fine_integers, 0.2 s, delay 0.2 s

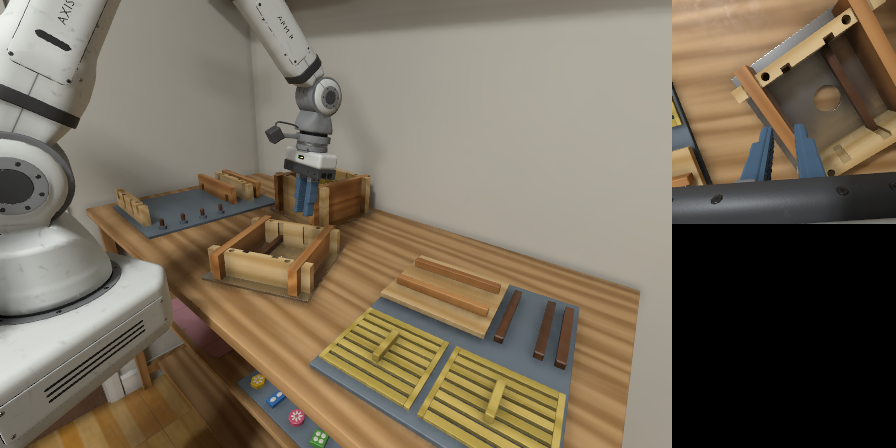R 421 -219 163, -15 8 -99, 45 89 1, 20. Base. Camera -182 -508 413, 87 31 -39, 35 -94 2
42076,-21920,16263,-6915,-28946,-696,1975,0,0,0

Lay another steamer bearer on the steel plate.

40298,-31220,15789,-14647,-25834,-1512,1975,3,-2,1
